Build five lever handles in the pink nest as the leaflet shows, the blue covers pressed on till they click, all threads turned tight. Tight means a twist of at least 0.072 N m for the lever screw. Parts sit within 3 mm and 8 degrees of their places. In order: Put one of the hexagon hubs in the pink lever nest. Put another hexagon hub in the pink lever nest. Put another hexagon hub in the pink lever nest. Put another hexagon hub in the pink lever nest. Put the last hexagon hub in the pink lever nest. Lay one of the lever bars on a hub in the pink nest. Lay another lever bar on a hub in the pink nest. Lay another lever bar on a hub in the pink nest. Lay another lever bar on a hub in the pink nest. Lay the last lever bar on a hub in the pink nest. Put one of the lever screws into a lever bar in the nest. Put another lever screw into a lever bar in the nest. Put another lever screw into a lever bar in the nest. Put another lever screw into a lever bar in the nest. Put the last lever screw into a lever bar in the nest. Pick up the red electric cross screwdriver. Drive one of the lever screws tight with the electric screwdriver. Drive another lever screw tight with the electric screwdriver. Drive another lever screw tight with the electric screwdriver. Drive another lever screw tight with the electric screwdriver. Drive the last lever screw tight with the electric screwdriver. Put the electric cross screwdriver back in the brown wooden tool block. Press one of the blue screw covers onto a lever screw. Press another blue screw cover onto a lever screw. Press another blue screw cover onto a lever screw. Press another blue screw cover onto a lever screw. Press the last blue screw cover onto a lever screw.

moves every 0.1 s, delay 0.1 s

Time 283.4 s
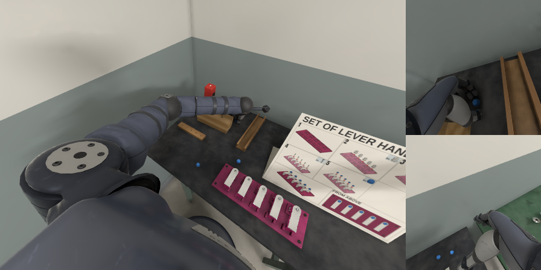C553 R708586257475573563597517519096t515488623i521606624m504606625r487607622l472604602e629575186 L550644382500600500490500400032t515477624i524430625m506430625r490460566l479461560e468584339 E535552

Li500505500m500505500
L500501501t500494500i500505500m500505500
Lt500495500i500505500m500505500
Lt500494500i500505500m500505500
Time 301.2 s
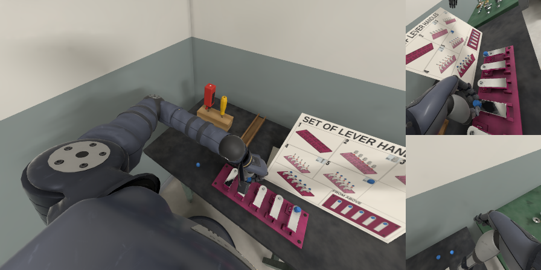C553 R708586257475573563597517519096t515488623i521606624m504606625r487607622l472604602e629575186 L546632293499600500400499497013t513469624i522441626m506439625r489457556l478458551e456585339 E535552

L498488502500502500500t502508500i501488499m500491500r500501503l500501503
L491486507500510500500i501492500r500502507l501502506
L482487513500520500500r500500504l500500503
L471490519500528500500r500500504l500500503
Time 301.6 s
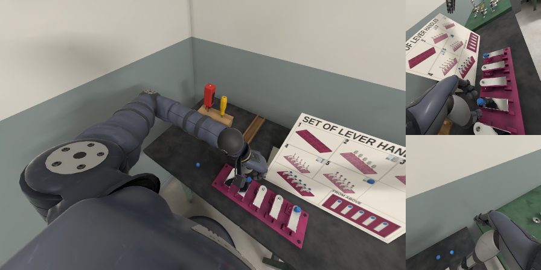C553 R708586257475573563597517519096t515488623i521606624m504606625r487607622l472604602e629575186 L543627295499600500400499508032t515477624i523429625m506429625r490459561l478460556e453581340 E535552

L463494522500533500500t500500501i501500500r500500502l500500502e455465502
L462498520499534499500r500500502l501501503e460471498
L464501517499534499500e467484495
L464506515499534500500r500500501
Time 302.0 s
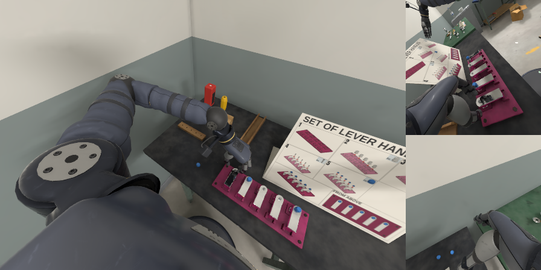C553 R708586256475573563597517519096t515488623i521606624m504606625r487607622l472604602e629575186 L529625303500600501415499553032t515477625i524429625m506429625r490459565l478461559e436568341 E535552

L464509514499535500500r500501501
L461514513499536500500
L457518514499535500500
L455519514500531501500
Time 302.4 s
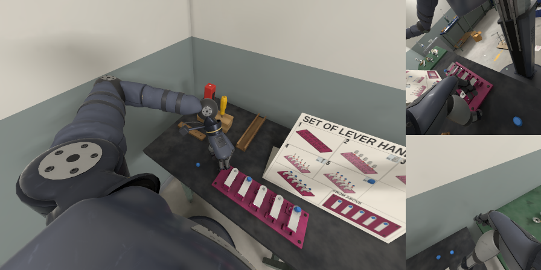C553 R708586256475573563597517519096t515488623i521606624m504606625r487607622l472604602e629575186 L512629309501600500452500588032t515477625i524429625m506429625r490460566l479461560e427567338 E535552

L456518513500525501500
L466514509500516501500
L478509505500509501500
L489505502
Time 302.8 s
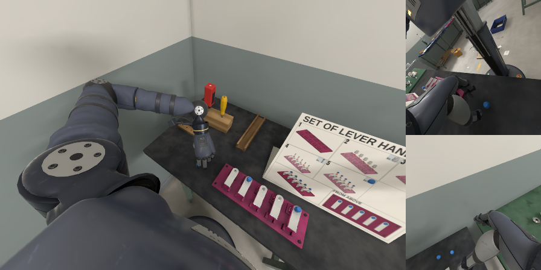C553 R708586256475573563597517519096t515488623i521606624m504606625r487607622l472604602e629575186 L497636313501600500481500598032t515477625i524429625m506429625r490460566l479461560e420568335 E535552

L496502501
hold
hold
L499508500e502499501
L498515500
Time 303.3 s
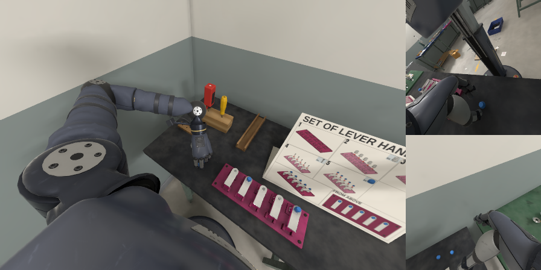C553 R708586256475573563597517519096t515488623i521606624m504606625r487607622l472604602e629575186 L495637314500600500483500599032t515477625i524429625m506429625r490460566l479461560e419568334 E535552

L499517501
L499516500
L500510500
hold
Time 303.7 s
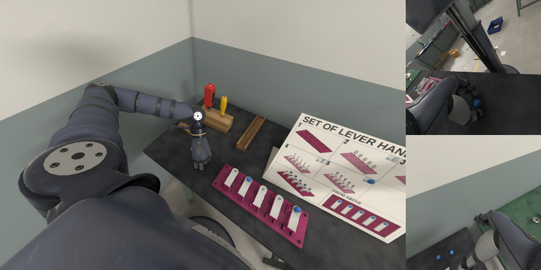C553 R708586256475573563597517519096t515488623i521606624m504606625r487607622l472604602e629575185 L494644314500600500483500599032t515477625i524429625m506429625r490460566l479461560e420570334 E535552

hold
hold
Lt500495500i500504500m500504500
Lt500494500m500505500
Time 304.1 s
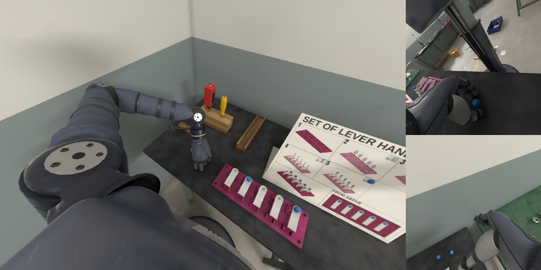C553 R708586257475573563597517519096t515488623i521606624m504606625r487607622l472604602e629575186 L494644314500600500483500599032t515477625i524429625m506429625r490460566l479461560e421570334 E535552

Li500505500m500505500
Lt500493499i500505500m500505500
Lt500493499i500505500m500505500
Li500505500m500505500
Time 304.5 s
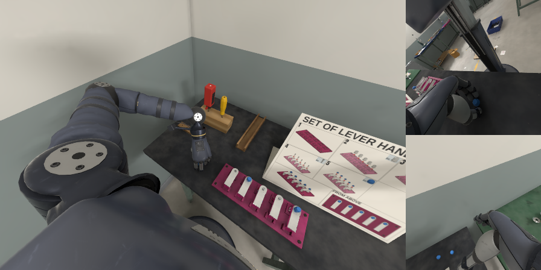C553 R708586257475573563597517519096t515488623i521606624m504606625r487607622l472604602e629575186 L494644314500600501483499599020t515472625i524436625m506436625r490460566l479461560e420570334 E535552

Lt500496500i500505500m500505500
Lt500496500i500505500m500505500
Lt500495500i500505500m500505500
Lt500499500i500505500m500505500
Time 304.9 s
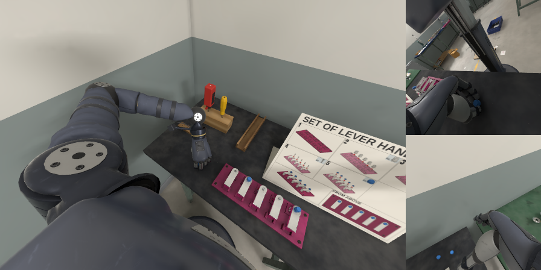C553 R708586257475573563597517519096t515488623i521606624m504606625r487607622l472604602e629575186 L495644314500600500483500599012t515469625i524441626m506442626r490460566l479461560e421570334 E535552

L499501499t500496499i499501499m500501499
Lt500492497i499502498m500502498r500500498l500499498
Li499501499r500500497l501500497
Lt501491498i499503500m500503499
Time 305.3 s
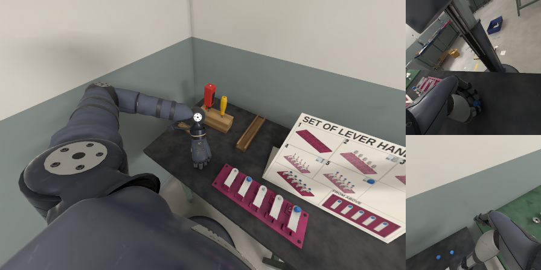C553 R708586257475573563597517519096t515488623i521606624m504606625r487607622l472604602e629575186 L494644314500600500483500599010t515468624i524442625m506443625r490460565l479461559e420570334 E535552

Lr500500497l501500497
hold
hold
L500495500r500499498l500499498
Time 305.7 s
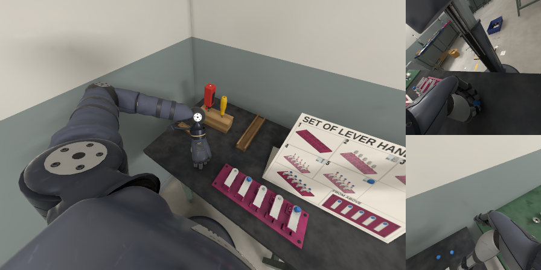C553 R708586257475573563597517519096t515488623i521606624m504606625r487607622l472604602e629575186 L494644314500600500483500599009t515467625i523443626m506443625r490460561l479461555e420570334 E535552

L503489499500501500500
L514484496500502500500
L527481492500503500500
L539478488500504500500
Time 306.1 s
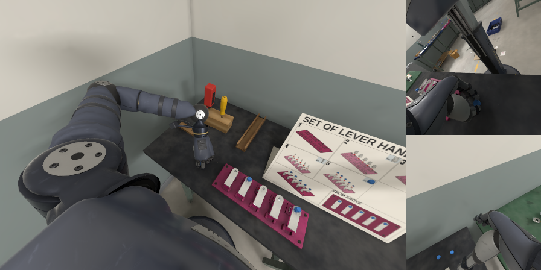C553 R708586257475573563597517519096t515488623i521606624m504606625r487607622l472604602e629575186 L498639313500600500485500599009t515467625i524442626m506443626r490459560l479460554e422570335 E535552

L547476486500505500500t500493498i500504498m500504498r500499499e547499516
L550477484500505500500e554496515
L550480484500505500500
L545489485500505500500
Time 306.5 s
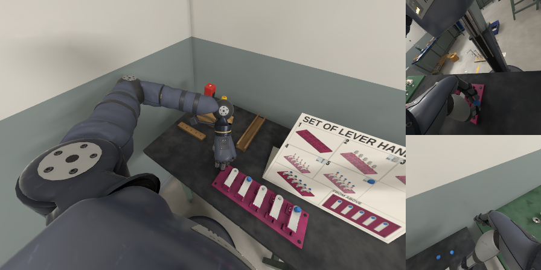C553 R708586256475573563597517519096t515488623i521606624m504606625r487607622l472604602e629575185 L518629307500600500492500600009t515467625i524443625m506443625r490458559l479460554e441569342 E535552

L537499487
L525504490500502499500
L514505494
L506504497
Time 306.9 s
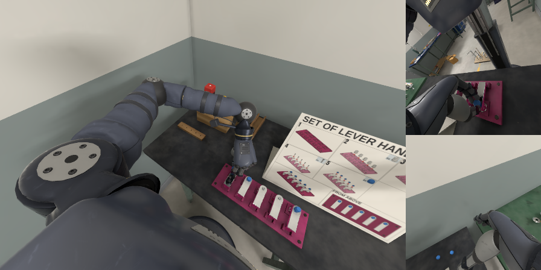C553 R708586256475573563597517519096t515488623i521606624m504606625r487607622l472604602e629575186 L532629302500600500497500600009t515467625i524443625m506443625r490458559l479460554e459571343 E535552

hold
hold
hold
L500501501
L501502501
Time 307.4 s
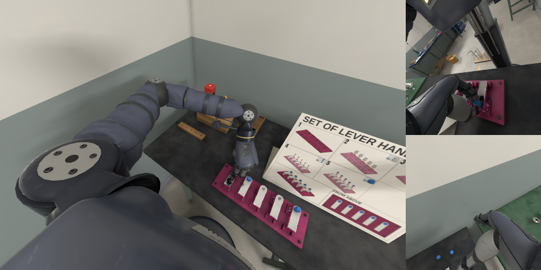C553 R708586256475573563597517519096t515488623i521606624m504606625r487607622l472604602e629575186 L533629301500600500497500600009t515467625i524443625m506443625r490458559l479460554e461572343 E535552

L501503500
L500503500
L500503500
L500504500
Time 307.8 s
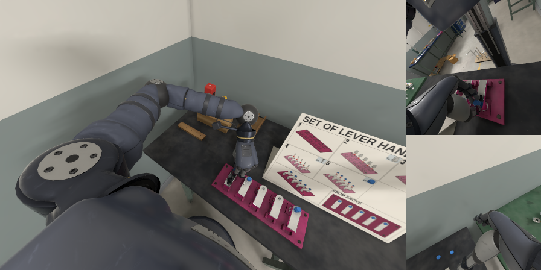C553 R708586256475573563597517519096t515488623i521606624m504606625r487607622l472604602e629575186 L534631301500600500497500600009t515467625i524443625m506443625r490458559l479460554e461573343 E535552

L500503500
L499502500
hold
L500501500t501493498
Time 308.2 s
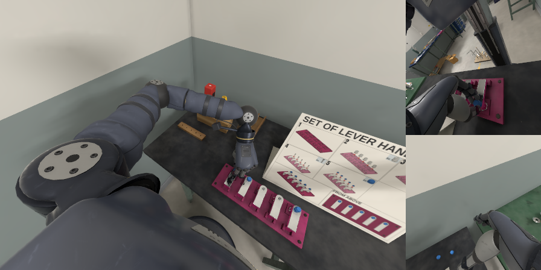C553 R708586257475573563597517519096t515488623i521606624m504606625r487607622l472604602e629575186 L534632302500600500497500600009t515467625i524443625m506443625r490458559l479460554e461573343 E535552

L500501500
hold
Lt502490497i499505498m500504498
L500502500t503480493i498509497m499509496
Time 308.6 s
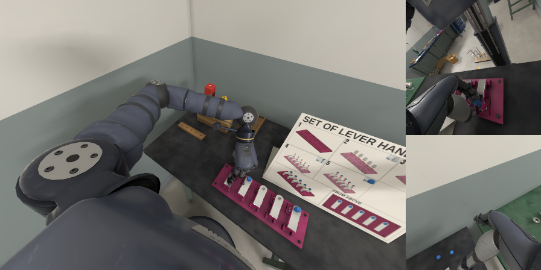C553 R708586257475573563597517519096t515488623i521606624m504606625r487607622l472604602e629575186 L534632302500600500497500600009t515467625i524443625m506443625r490458559l479460554e461573343 E535552

L500504500t504471488i497514495m499514494
L499508500t504469486i496515494m499515492r500499498l500499498
L499511500e501500500
L499515500r500499498e502503499
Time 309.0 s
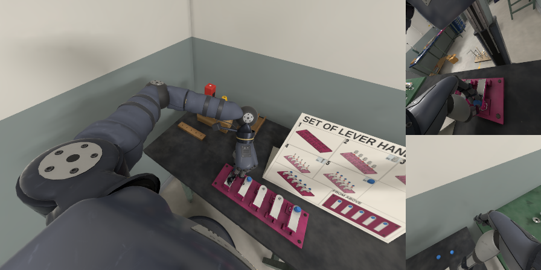C552 R708586257475573563597517519096t515488623i521606624m504606625r487607622l472604602e629575186 L534632302501600500497500600007t516466624i524444625m506444625r490458558l478459553e461574343 E535552

L499518500t503469486l500499499
L499519501501500501500m499514493r500499499
L499517502
L499510502
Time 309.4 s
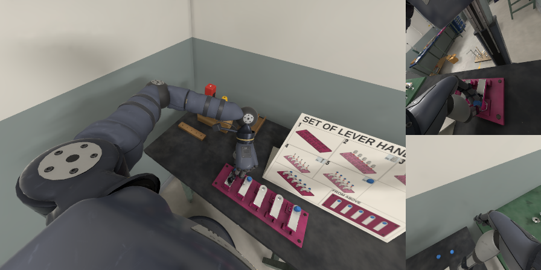C552 R708586257475573563597516519096t515488623i521606624m504606625r487607622l472604602e630575186 L535633302501600501497499600007t516467624i523445624m507445625r490457556l478458551e462573343 E535552

L499503502
L499502502
L498502501
hold
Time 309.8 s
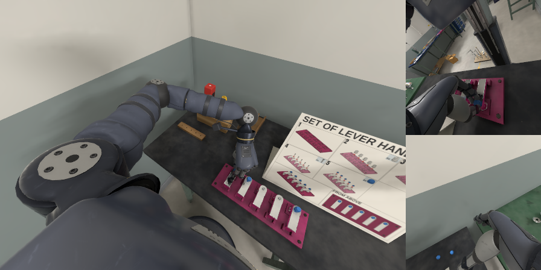C553 R708586257475573563597517519096t515488623i521606624m504606625r487607622l472604602e629575186 L534632301500600501497499600007t516466624i524444625m507443626r490457556l478458551e461573343 E535552

hold
Lt502476491i498512495m498512494
L499502500t500492498i499504499m499504498
L499501500t500501500i500499500m500499500
L500500500t501502500i500497500m501497500
Lt501503500i500496500m501496500
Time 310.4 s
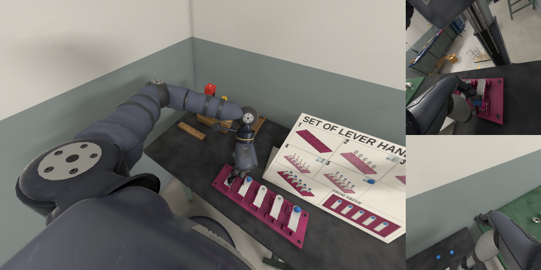C553 R708586257475573563597517519096t515488623i521606624m504606625r487607622l472604602e629575186 L534632301500600501497499600009t515467624i524443625m506443626r490457556l478458551e461573343 E535552

L500499500t500504500i500496500m501495500
L499495500t500509500i500489500m500487500r500502504l501502502
L500489500t499506500i500491500m500490500r500501504l500501503
L500480501m499494500r500501505l501502505
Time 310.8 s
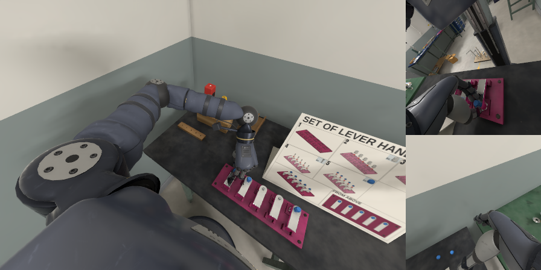C553 R708586256475573563597517519096t515488623i521606624m504606625r487607622l472604602e629575186 L534631301500600501497499600020t516472624i524437625m507436626r490457557l478458552e461572343 E535552

L500472501l500501503
L500468500e500483503
L499468499r500500502l500500502e500482503
L500476499
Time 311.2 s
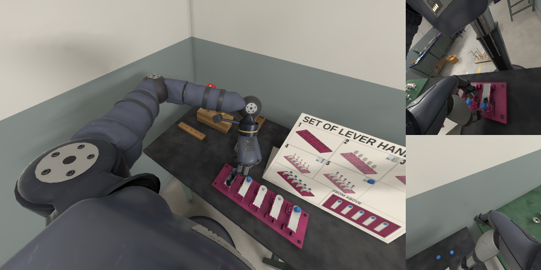C553 R708586256475573563597517519096t515488623i521606624m504606625r487607622l472604602e629575186 L534620302500600501497499600030t515476624i524431625m506430625r490458562l478460556e461567344 E535552

L500485500r499500502
Ll500500502
L500498501r500501501
Lr500501501
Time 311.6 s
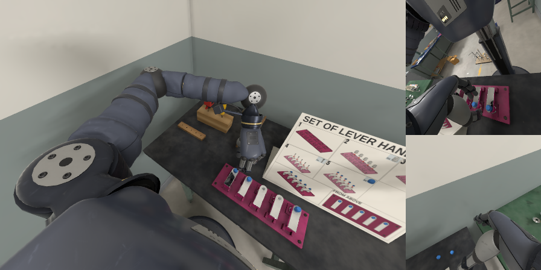C553 R708586257475573563597517519096t515488623i521606624m504606625r487607622l472604602e629575186 L534613302500600501497499600030t515476624i524431625m506430625r490458564l478460558e461563344 E535552

hold
R499499500 Lr500501501
R497496499 Ll501501500
R494491497500498500500
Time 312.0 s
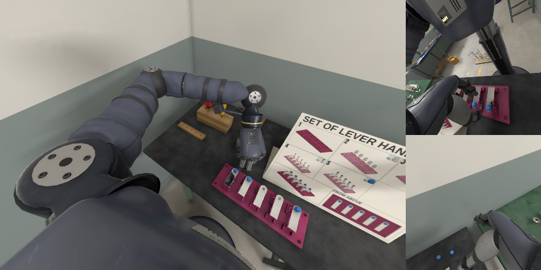C553 R707585257475573563597517519096t515488623i521606624m504606625r487607622l472604602e629575186 L534613302500600501497499600030t515476624i524431625m506430625r490460565l478460559e461563344 E535552

R486484495500495500500
R477478493500493500500
R466478487
R458481484
